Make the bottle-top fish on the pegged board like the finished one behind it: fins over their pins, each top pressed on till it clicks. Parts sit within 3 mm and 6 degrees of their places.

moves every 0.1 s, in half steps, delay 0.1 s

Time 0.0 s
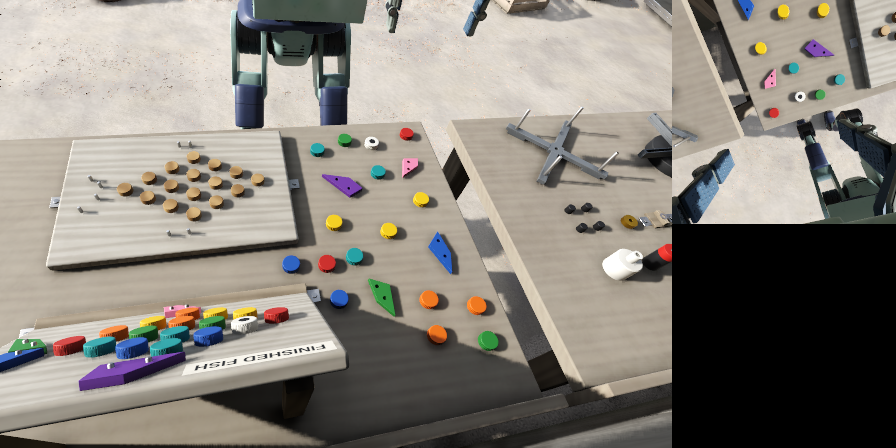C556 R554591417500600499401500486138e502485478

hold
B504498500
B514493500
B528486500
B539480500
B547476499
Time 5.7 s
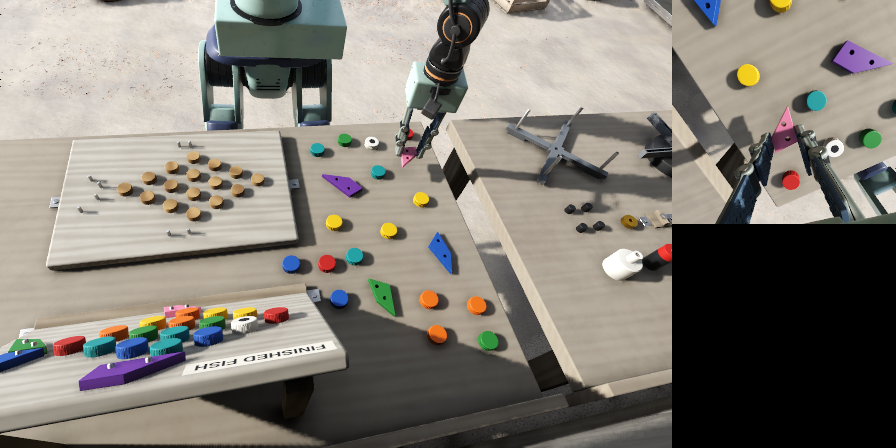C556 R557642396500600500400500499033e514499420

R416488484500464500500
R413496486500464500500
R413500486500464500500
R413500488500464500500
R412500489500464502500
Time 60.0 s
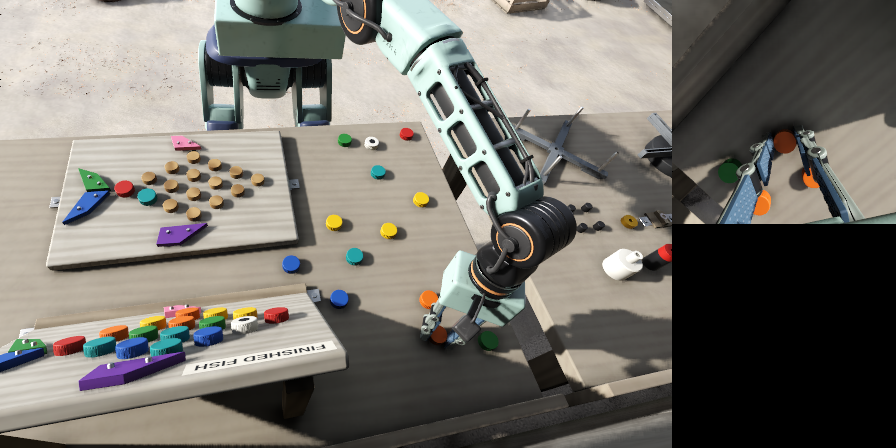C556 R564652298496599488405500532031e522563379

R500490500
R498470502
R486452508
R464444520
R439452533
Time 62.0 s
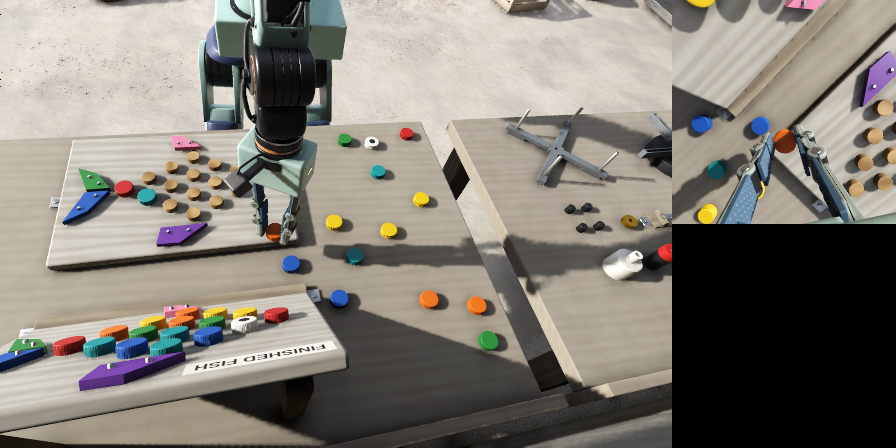C556 R488639338497599488405501532031e482502401

R405500551
R405500549
R405500549
R405500551
R405502551
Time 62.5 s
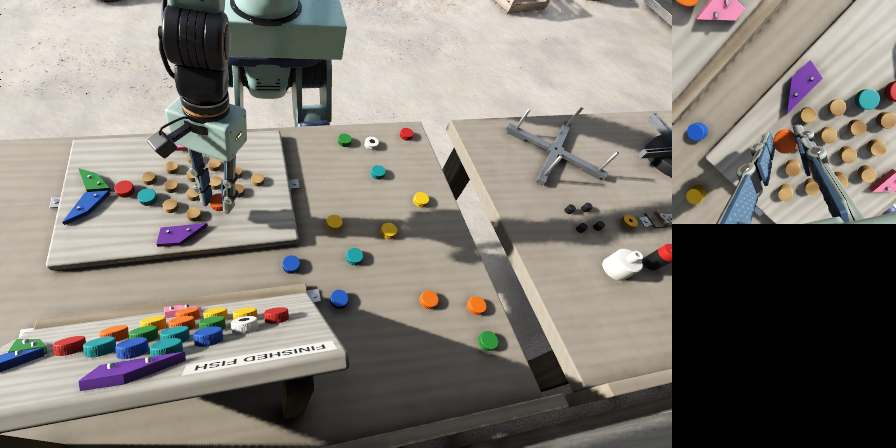C556 R462639351497599488405500532031e468497408

R403502551
R407504548500500500500
R414506545
R427508539
R443512530
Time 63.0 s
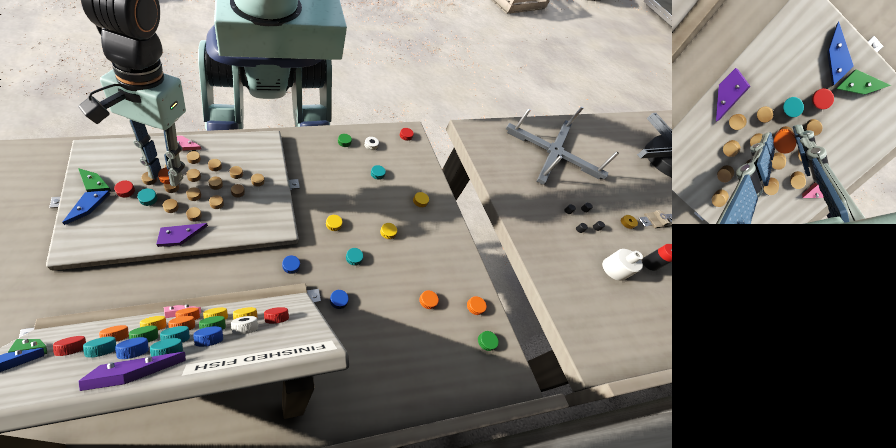C556 R436640365497599488405501531031e454496416

R464512520
R484506507
hold
R500500500
hold
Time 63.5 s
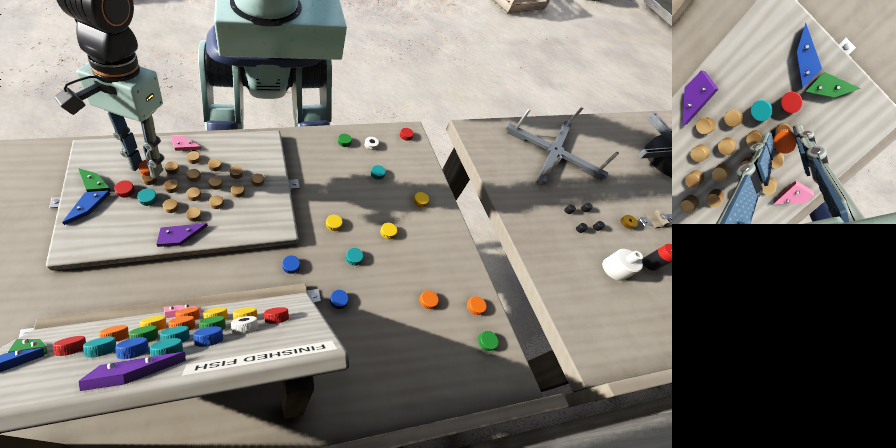C556 R428642369497599489405500531031e448497417

R498504498
R500512492
R498516487
R496518489
R497522493
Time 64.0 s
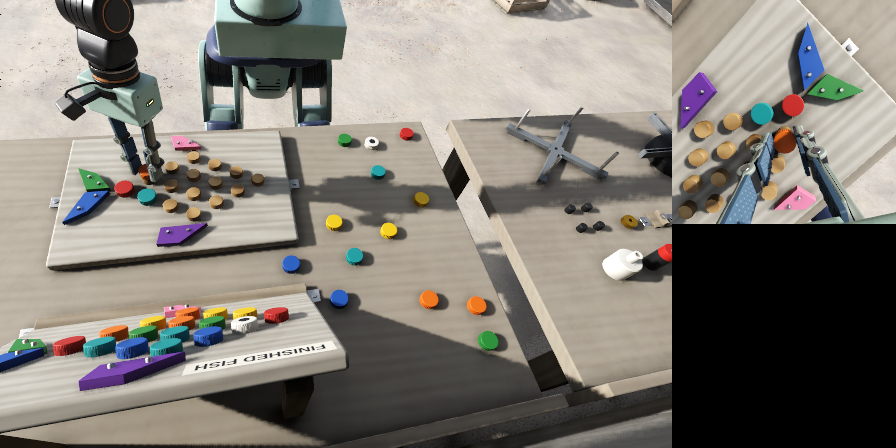C556 R428644368496599489405500531031e447498415

R500530500
R502528502
hold
R500516502
R500502502
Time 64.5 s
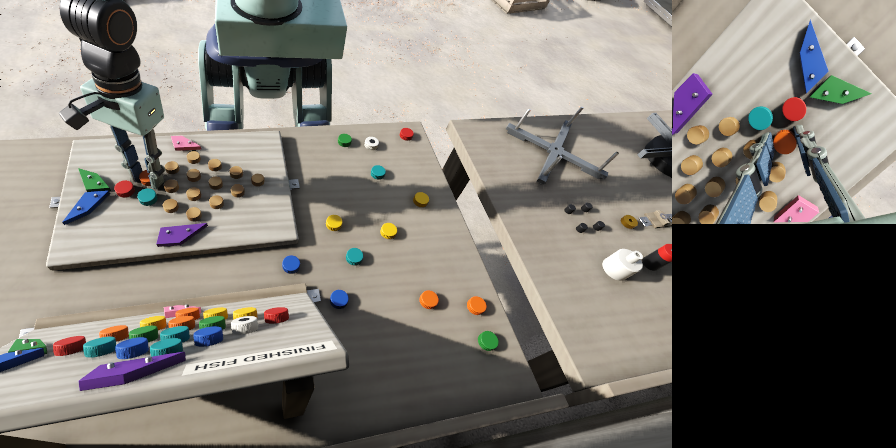C556 R427648367496599488405500531031e446500412

R500496502
hold
hold
R500496502500500500510
R500496502500500500506
hold
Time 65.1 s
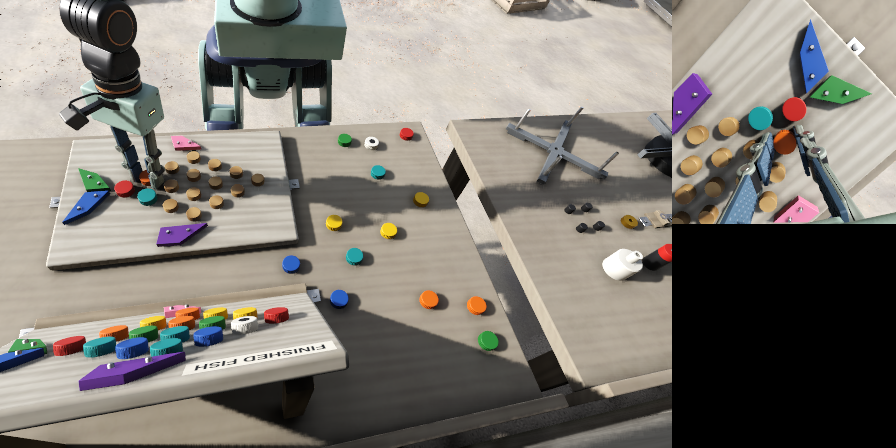C556 R427648367496599488405500531031e446500412

hold
hold
hold
R502496498
R505480497
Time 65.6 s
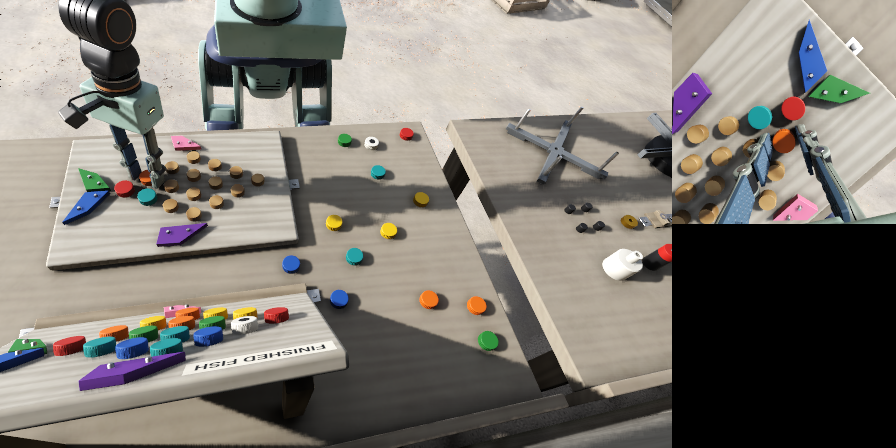C556 R427647368496599488405500531037e446500413

R511464494500498500511
R534464482502492498500
R559474466504486499500e527490499
R578486454504482499500
R589492450504482499500
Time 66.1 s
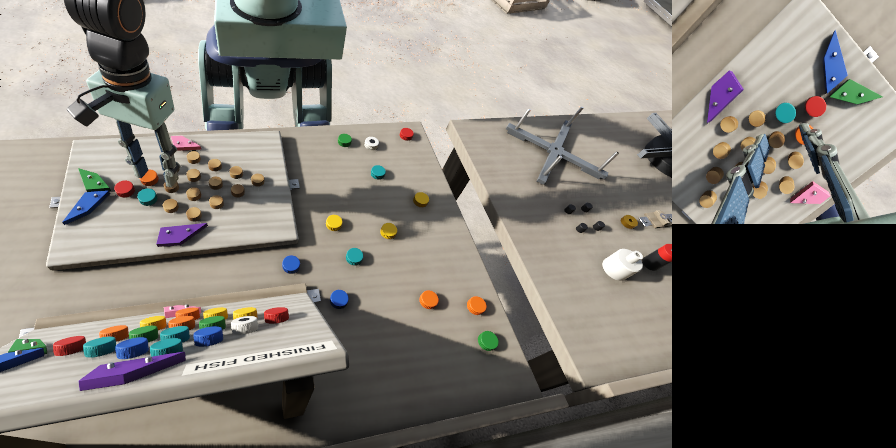C556 R437640362497599490403500524048e451496415

R591498450504482499500
R591500448504482499500
R593502448504482499500
R593500448502482498500
R589500450502482498500
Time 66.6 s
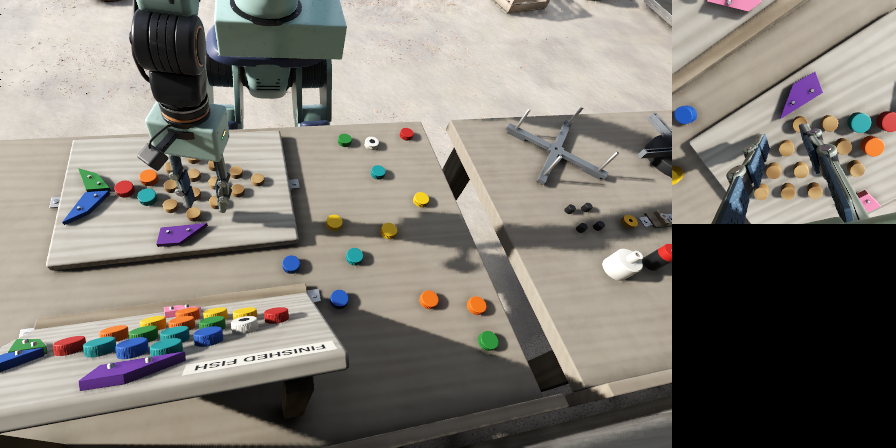C556 R462639348499600494400500507048e462499406

R589500448504482499500
R591504448504482499500
R591506450502482500500
R584510453502482500500
R575514457504482499500
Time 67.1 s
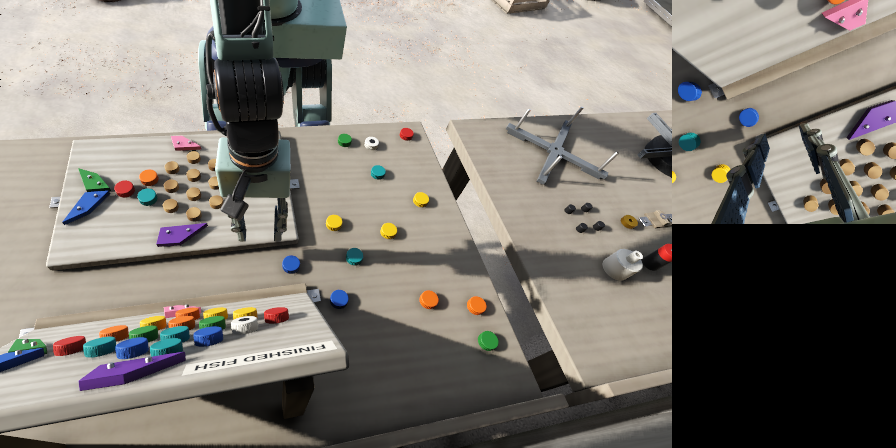C556 R485640335500600497400500492048e472506396

R559522466502484498500
R543524476500488500500
R523516488500494500500
hold
hold
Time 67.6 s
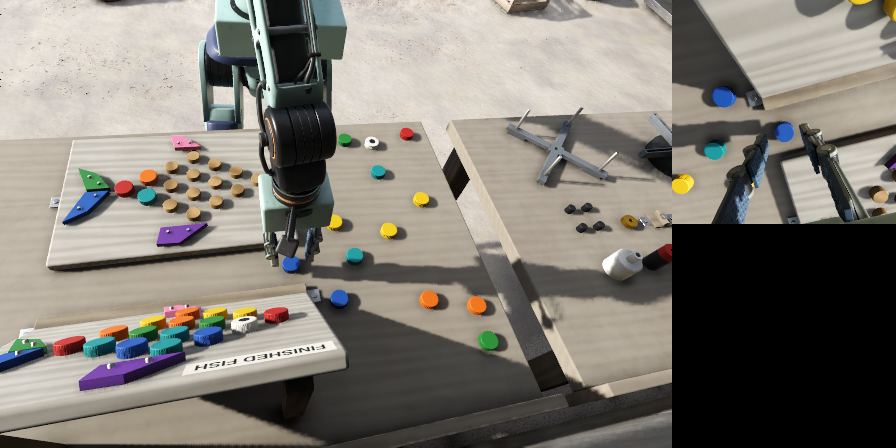C556 R499645327500600500402500480048e479514388

hold
R500518502
R500536502
R500538502
R500528500
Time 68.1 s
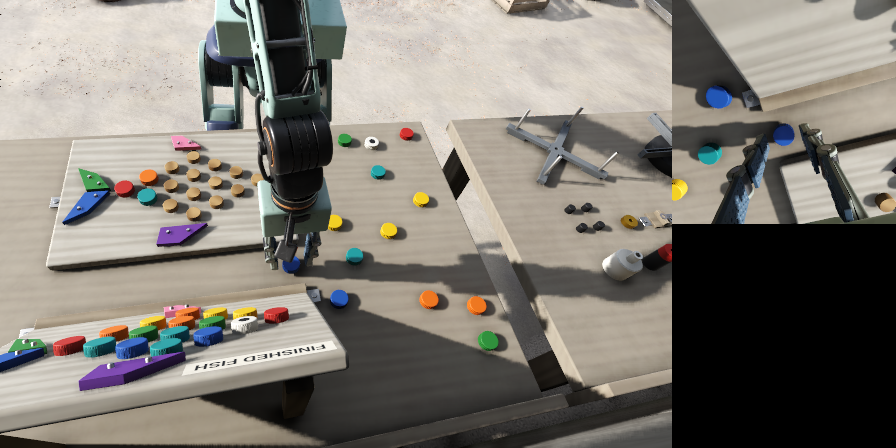C556 R499650328500600500402500480048e479516386

R500516500
hold
hold
R500498500500500500460
R500500500500500500460
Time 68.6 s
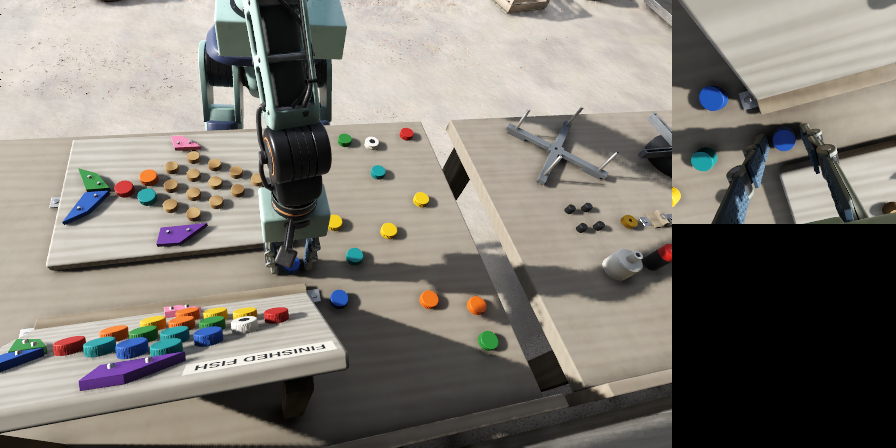C556 R499653328500600500402500480048e479518385

R500500500500500500460
R500500502500500500465
hold
R500500500
R500498500
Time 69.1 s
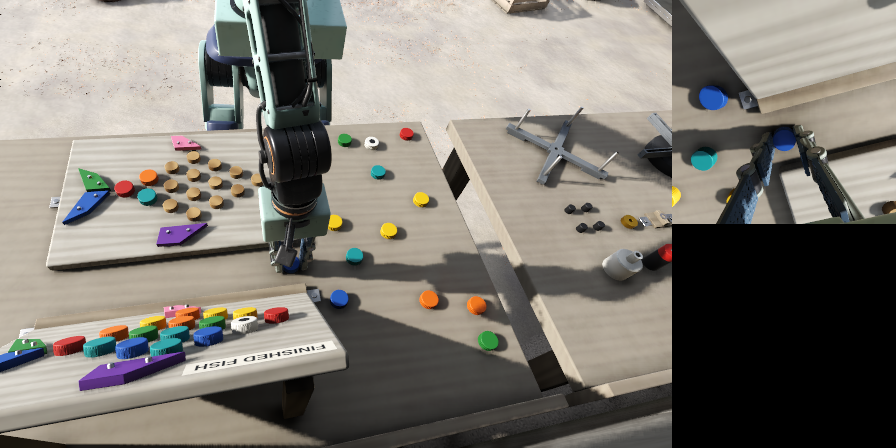C556 R499653328500600500402500480030e479518385

R500482500
R496462501
R478448510500496500500
R455448520500492500500
R434460528500490500500
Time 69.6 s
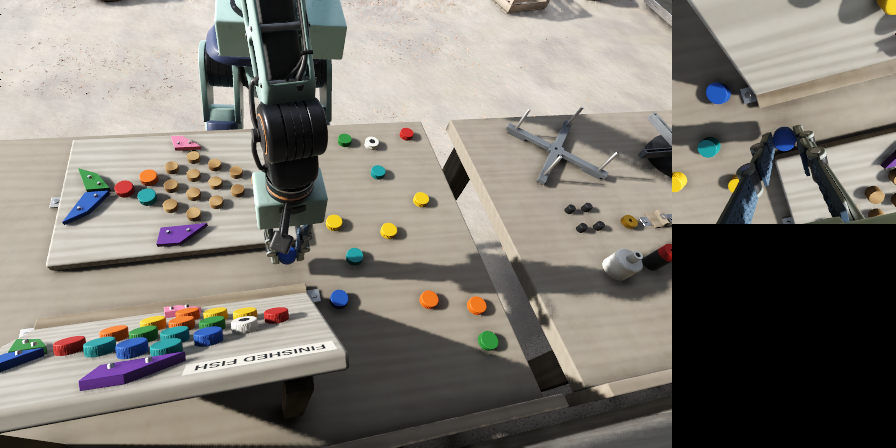C556 R497646329500600500402500479030e477513388

R418476535502488500500
R411490540502488500500
R409496540502490500500
R409500540500490500500
R409500542500490500500
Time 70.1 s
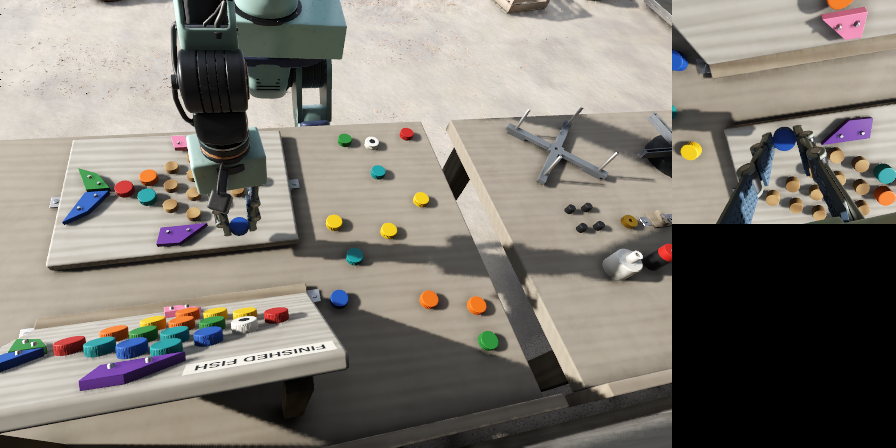C556 R475639338500600500405500469030e465505398

R411500540500490500500
R411504540502490500500e448494527
R414506537502490500500
R423508532500490500500
R438512527500492502500
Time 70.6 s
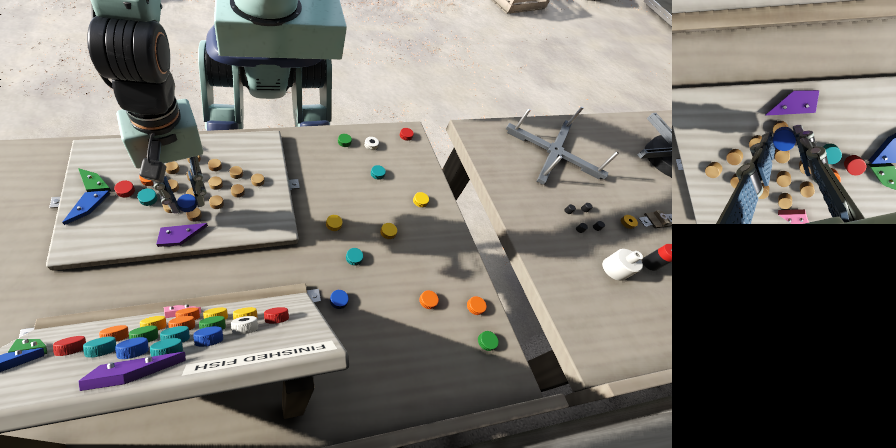C556 R451640349501600500408501460030e452503405

R455514520500494502500
R478510510
hold
R500500500
hold
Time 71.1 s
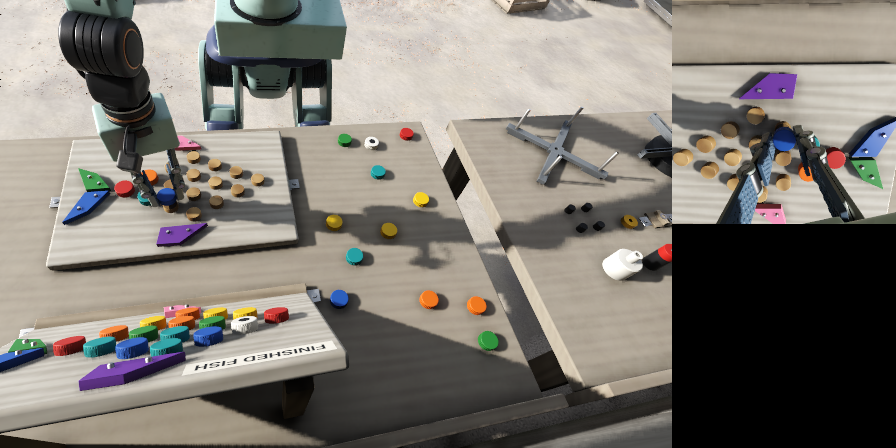C556 R441643353500600500410500455030e446503407

hold
hold
R503506496
R505512495
R505516495
R503518494
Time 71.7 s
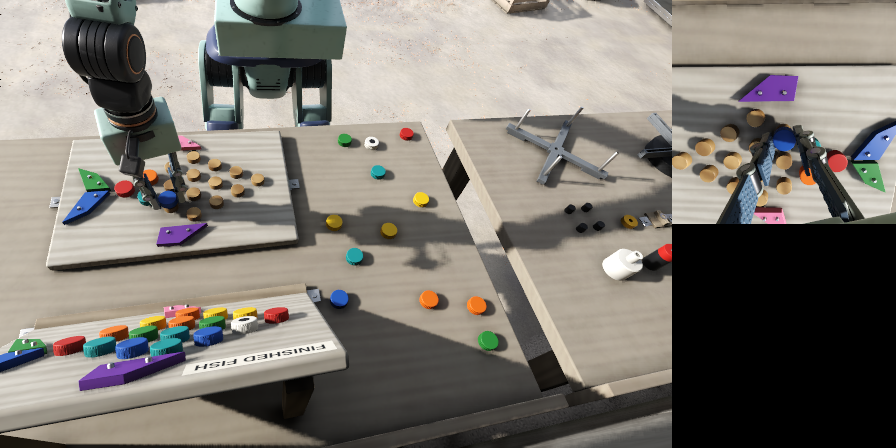C556 R441644353500600500411500455030e446504406

R501526496
R500532500
R500522502
hold
R500508502
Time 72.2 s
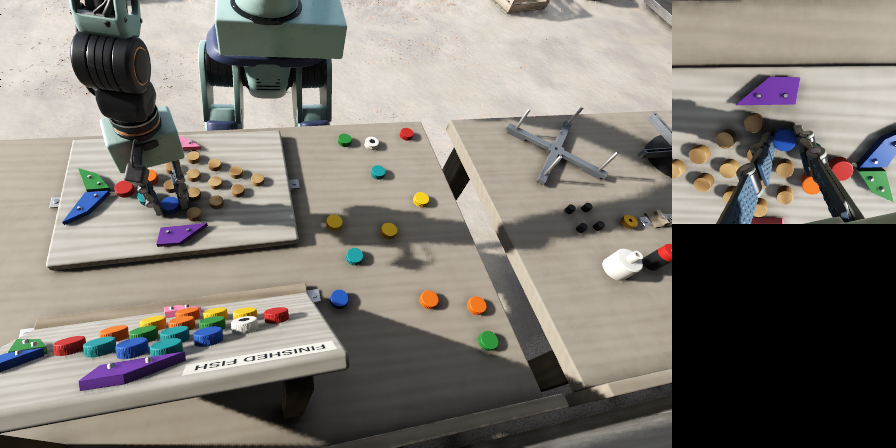C556 R441648352500600499410500456031e446506403

R500498502
R500496502
hold
hold
R500496502502498500510
R500496502502498500505
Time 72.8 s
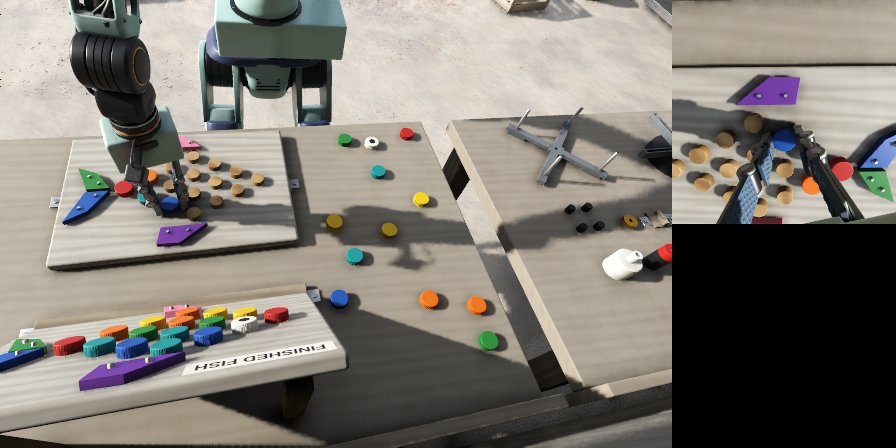C556 R441648352500600500410500455030e446506404

hold
hold
R502490498
R507470497
R524462490498500500513
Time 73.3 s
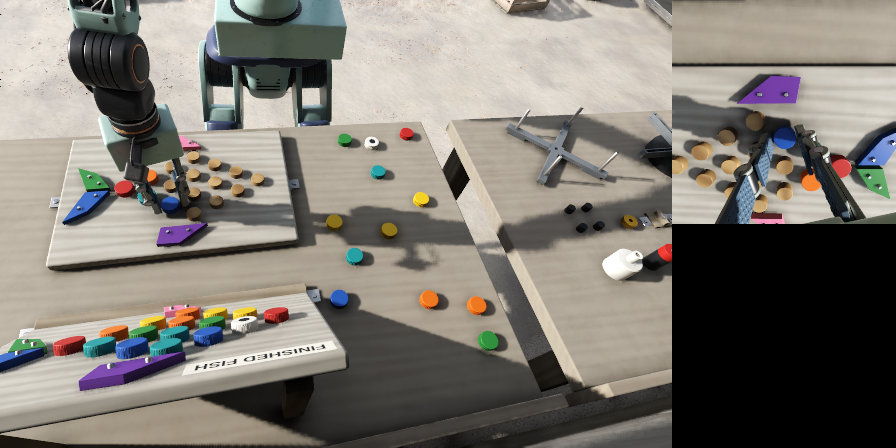C556 R442645352500600500411500455036e446506404

R553468479496500497500
R579480468496500497500
R593490463494500497500
R601498460494500497500
R601500460494500497500
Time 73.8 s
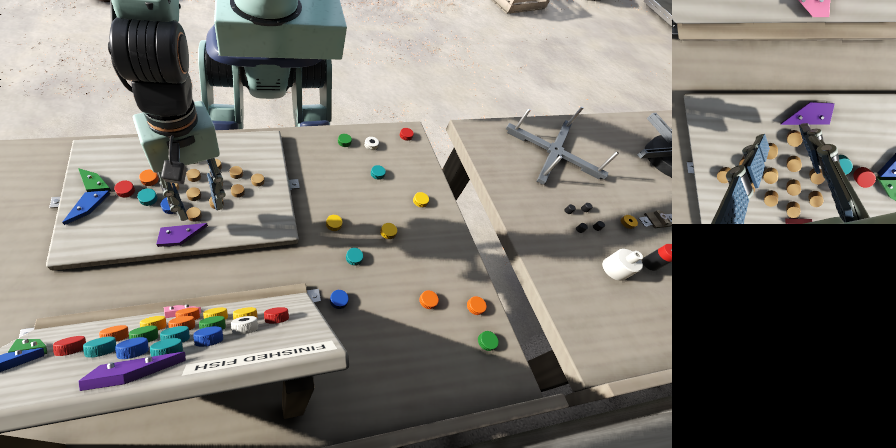C556 R460639345502600496411500455048e454502405

R601500460494500497500
R599500462494500497500
R601500460494500497500
R603500461494500497500
R599500462494500497500
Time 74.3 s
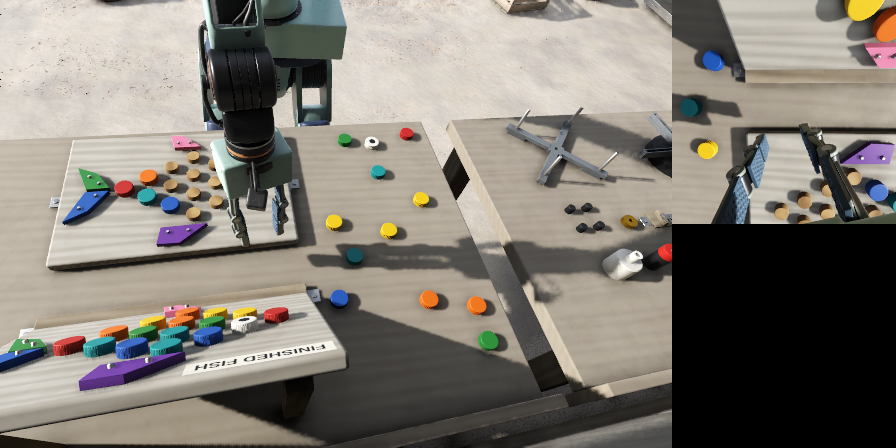C556 R488639334504600492411500455048e467505398

R599500462494500497500
R601502460494500497500
R599500460493500497500
R599500462493500497500
R601500462494500497500e543530478
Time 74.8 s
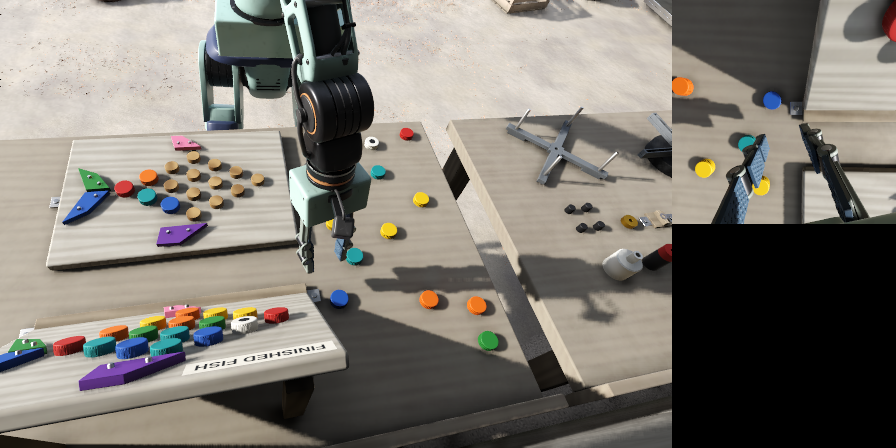C556 R515639324506599487411500455048e481510392

R599500460494500497500e543532478
R599500460495500495500e550534481
R603500461495500495500e556538484
R599502462493500497500e554540484
R599500460493500497500
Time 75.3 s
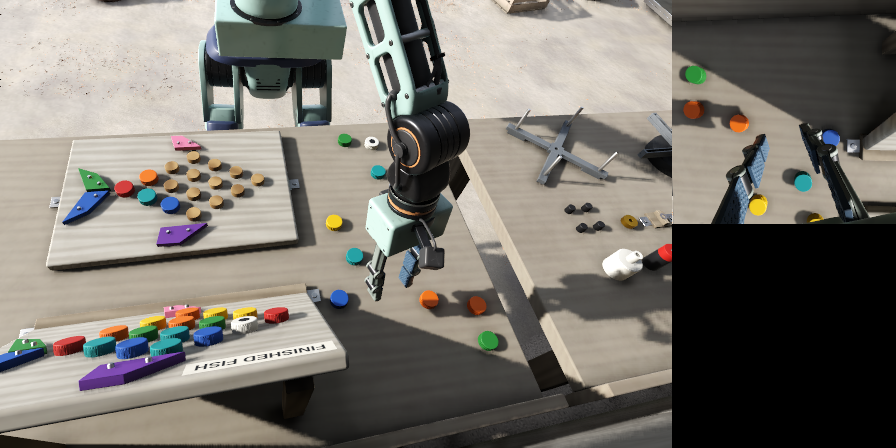C556 R543639313509598483411500455048e495520386

R599500462494500497500
R601502460494500497500
R601504460493500497500
R597508461493500497500
R593512463493500497500
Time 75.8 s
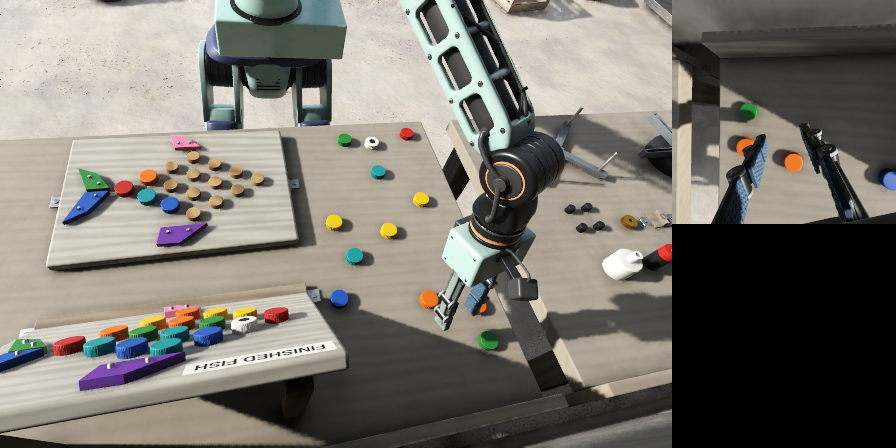C556 R570640303511597478411500455048e511535382

R577518468493500497500
R555522476
R534518484496500497500
R514508490
R505500497
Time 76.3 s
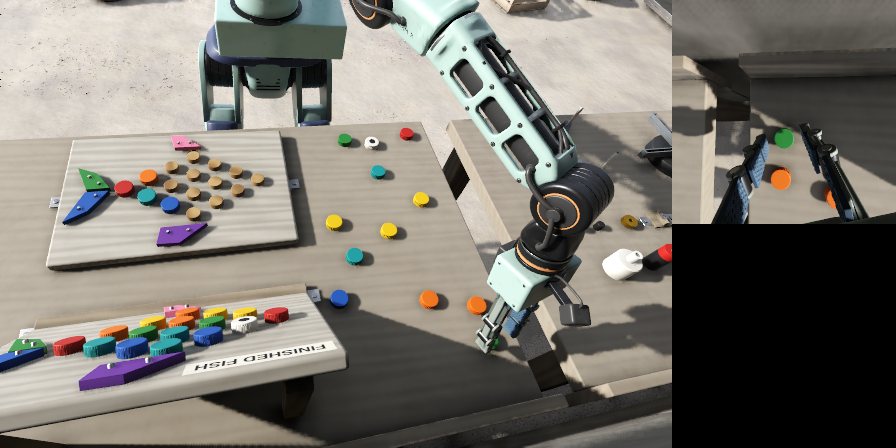C556 R586645297513596475411500455048e524557381

hold
hold
R500518500
R502534500
R502540500
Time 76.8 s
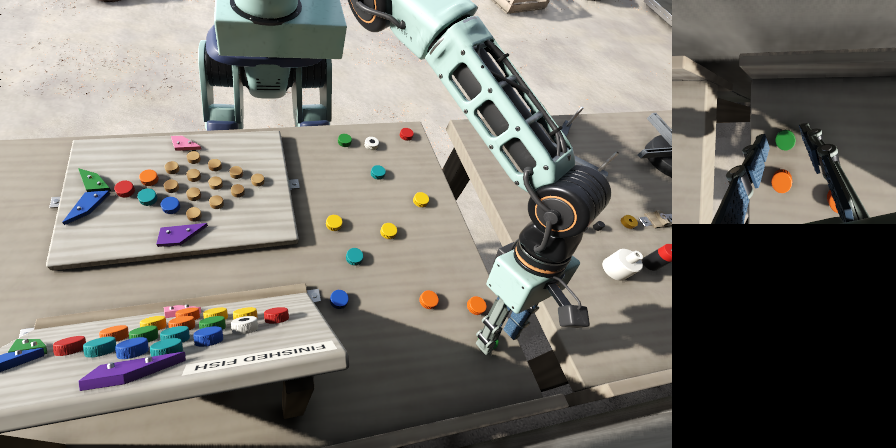C556 R587646297513596474411500455048e524558381

R500528498498500500500
R500514500
hold
hold
R500500500500500500460
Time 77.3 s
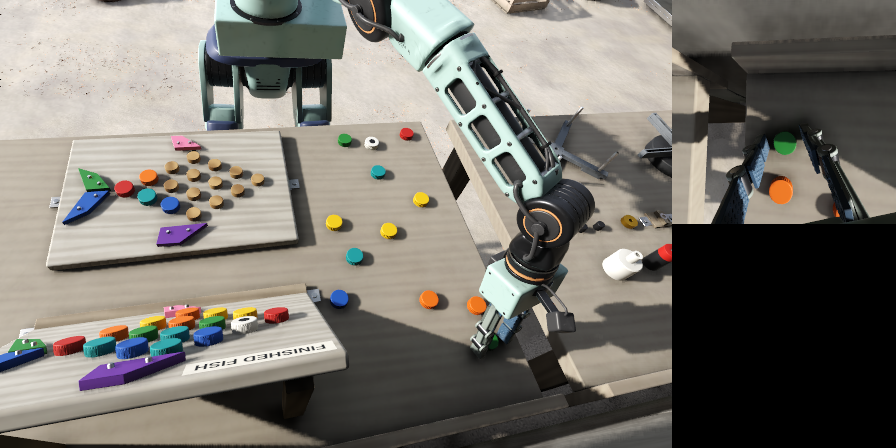C556 R587652297513596474411500455048e525561381

R500500500500500500460
R500500500500500500460
R500500500500500500464
hold
hold
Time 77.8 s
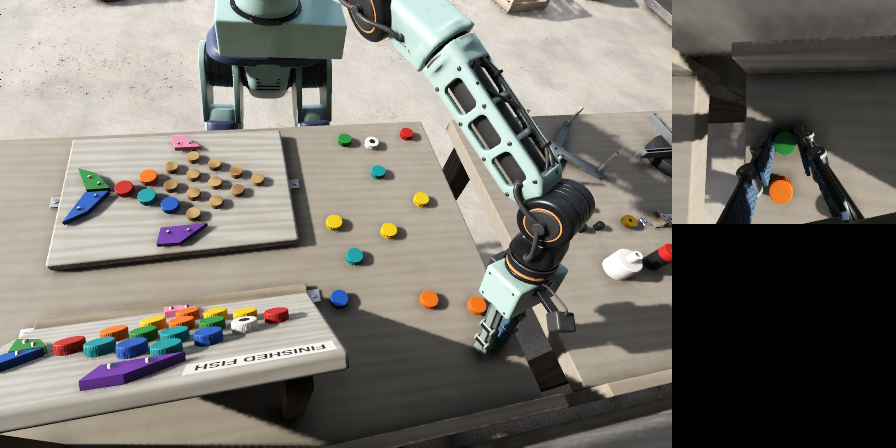C556 R587652297513596474411500455031e525561381

R500496500
R498478500
R493460503
R473448511500498500500
R449450523502496500500
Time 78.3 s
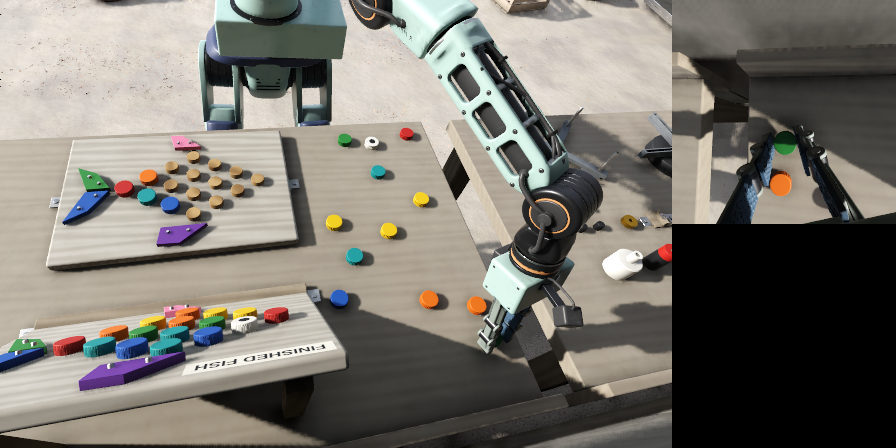C556 R586646297513595473411500455031e524557381

R424460534502496500500
R410478544502496500500
R403494549502494500500
R401500548502494500500
R401502548502496500500
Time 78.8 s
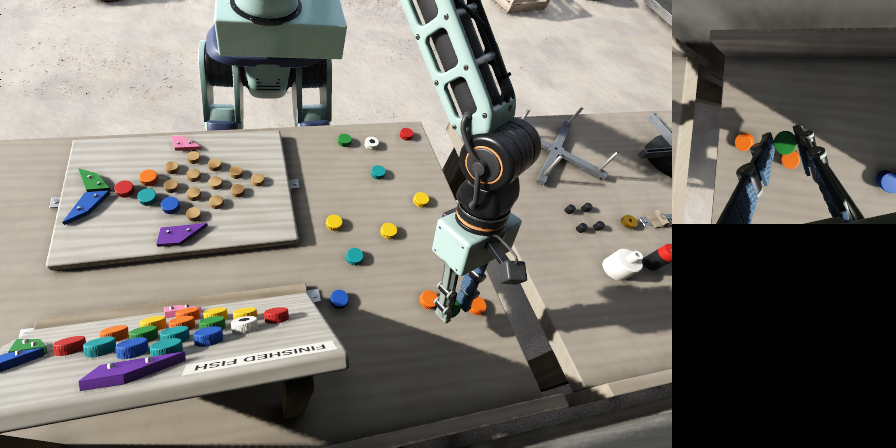C556 R563639307515595474413500451031e509529385

R401502548502496502500
R402502546502494502500
R404502545
R404500545502496500500
R404500547502494500500
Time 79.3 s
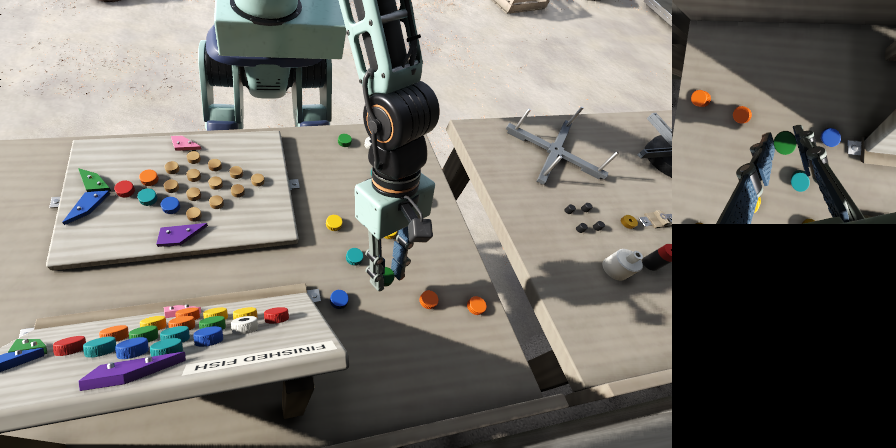C556 R537639320516595474415500448031e492513391

R404500547
R402502546502496500500
R402500544502494500500
R402500544
R404500545502496500500
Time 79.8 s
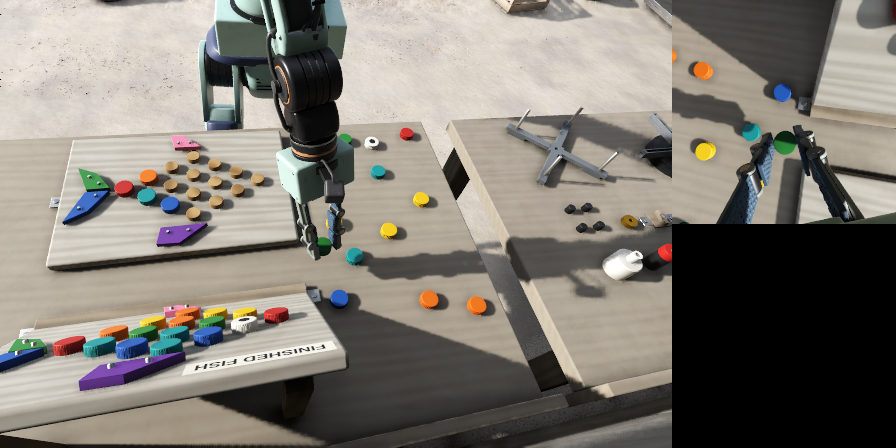C556 R512639331517595475417500444031e474504397

R404502547502494500500
R402500544500494500500
R402500544500496500500
R404500545500496500500
R404500543502496500500
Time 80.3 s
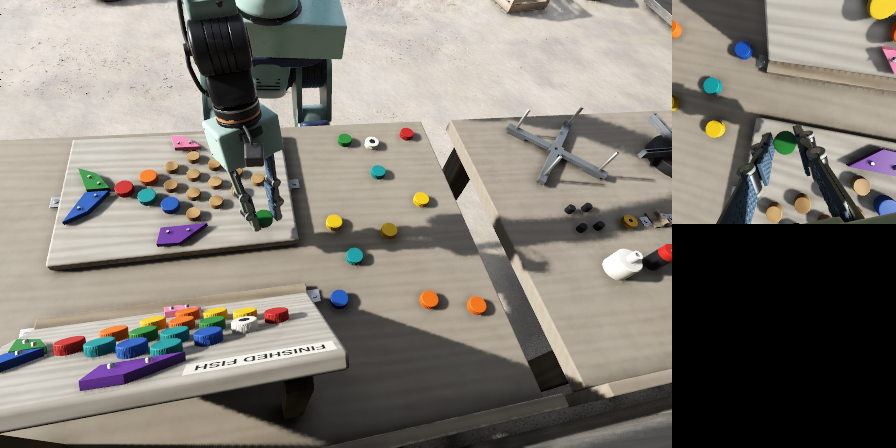C556 R483639345518595476420500440031e454500407

R402500544502496500500
R402502544500496500500e424506557
R404502545500496500500e428510560
R404502545500494500500e434510561
R408504544e441512556
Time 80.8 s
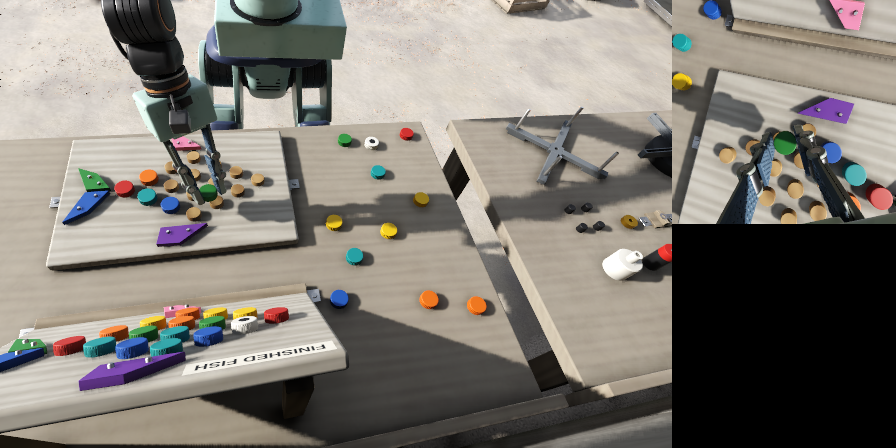C556 R456640357519595477423500436031e434501422

R416508537502496502500e450516550
R431512530502496502500e460516537
R451512523e473514525
R473508513500498500500e486506512
Re498502502
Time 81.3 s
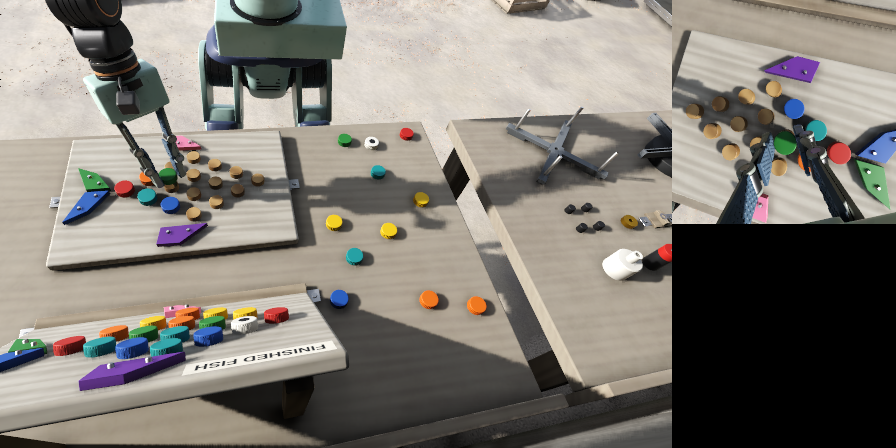C556 R438642365520596478425500434031e421505434

hold
hold
R503506496
R505514493
R508518491
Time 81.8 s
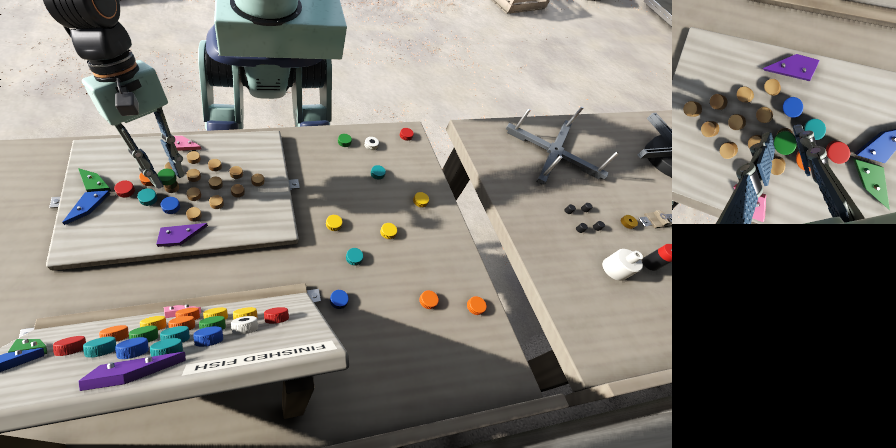C556 R438643365520596478426500433031e420506434

R507520493
R502526498
R498532502
R498522502
R498518502
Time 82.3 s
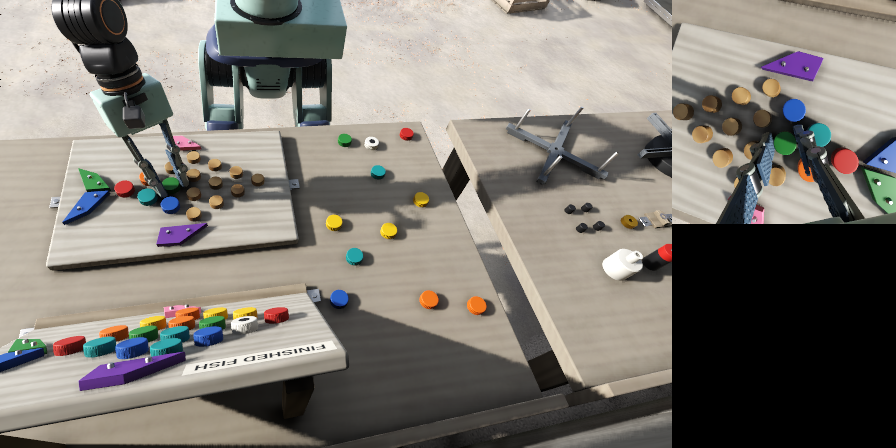C556 R439648364520595478426500433031e419509429

R498506502
R498496502
R498494502
hold
hold
R498494502502500500510
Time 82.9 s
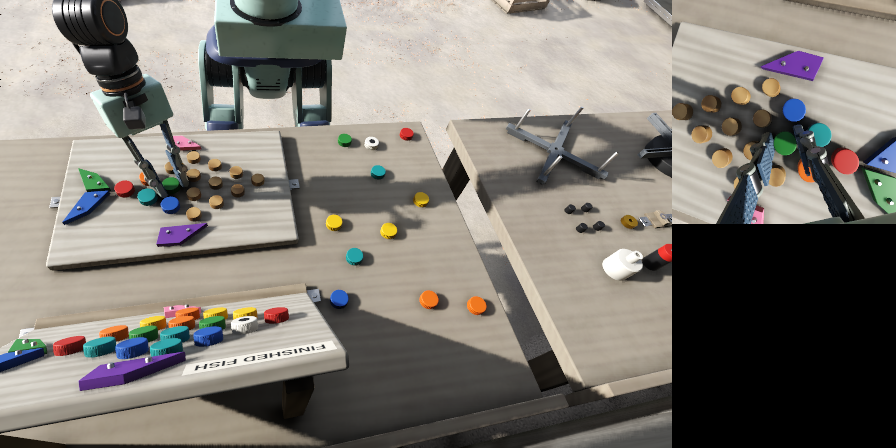C556 R439648364520595478426500433031e419509429

R498494502500500500506
hold
hold
R502490498
R506472499
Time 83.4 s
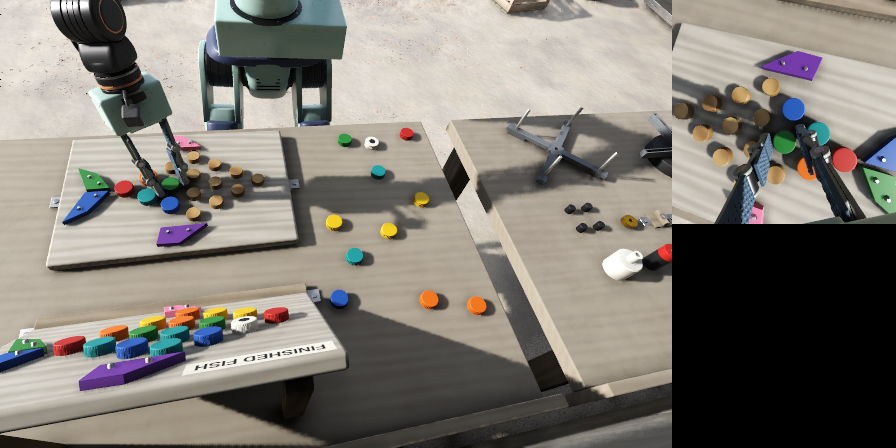C556 R439647364520595478426500433037e419508430

R525464497504500503511
R552470492505500505500
R580482487507500505500
R594490487509500506500
R601496485509500508500
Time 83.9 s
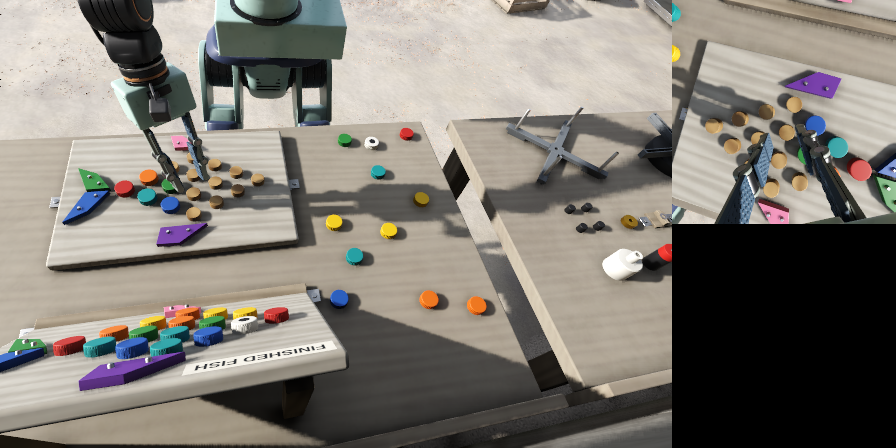C556 R452640362516597482425500433038e430501427

R603500485507500507500
R605500485507500505500
R600500486509500506500
R601500485509500508500
R603500483507500507500
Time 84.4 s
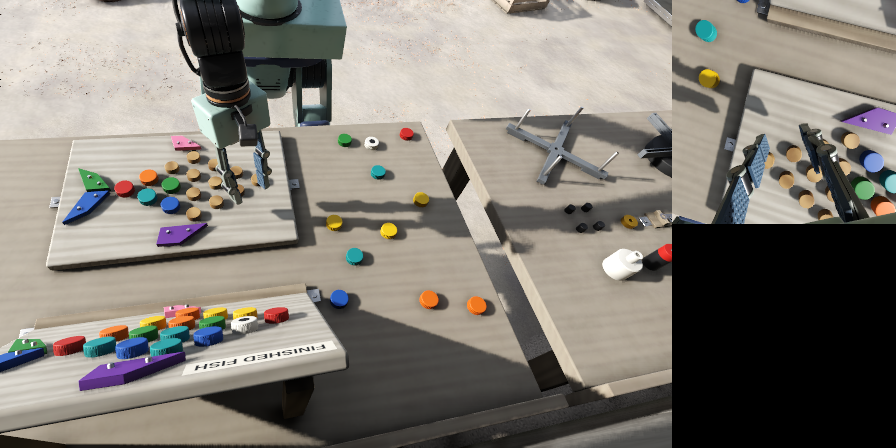C556 R477640359510599489425500434048e453497413

R603500485507500505500e560512463
R603504485507500505500e556518460
R598508486507498505500
R592512487507500505500
R576518488507500505500
